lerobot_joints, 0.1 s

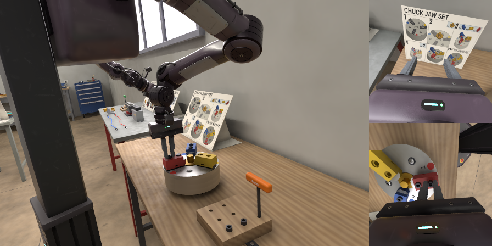R joints 57 15 -106 104 -73 -37 110, 248 -6 923, 0 0 -100, -93 37 0, 13. L joints 86 82 -132 106 11 -14 -95, 540 374 1060, 81 -15 -57, -18 -98 0, 70. Torso joints 935. Base. Camera -198 -628 1232, 63 73 -26, 74 -67 -10
{"right_j1.pos": 57.1, "right_j2.pos": 14.5, "right_j3.pos": -106.5, "right_j4.pos": 103.8, "right_j5.pos": -73.0, "right_j6.pos": -37.0, "right_j7.pos": 109.8, "right_grip.pos": 12, "left_j1.pos": 86.3, "left_j2.pos": 82.0, "left_j3.pos": -131.5, "left_j4.pos": 106.2, "left_j5.pos": 10.9, "left_j6.pos": -14.5, "left_j7.pos": -94.8, "left_grip.pos": 64, "t1.pos": 935.1, "forward.pos": 0.0, "left.pos": 0.0, "turn_left.pos": 0.0}

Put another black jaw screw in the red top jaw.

{"right_j1.pos": 55.5, "right_j2.pos": 15.0, "right_j3.pos": -105.0, "right_j4.pos": 103.1, "right_j5.pos": -73.8, "right_j6.pos": -38.0, "right_j7.pos": 138.0, "right_grip.pos": 0, "left_j1.pos": 86.4, "left_j2.pos": 82.0, "left_j3.pos": -131.5, "left_j4.pos": 106.2, "left_j5.pos": 10.7, "left_j6.pos": -14.5, "left_j7.pos": -94.8, "left_grip.pos": 64, "t1.pos": 934.7, "forward.pos": 0.1, "left.pos": 0.0, "turn_left.pos": 0.0}
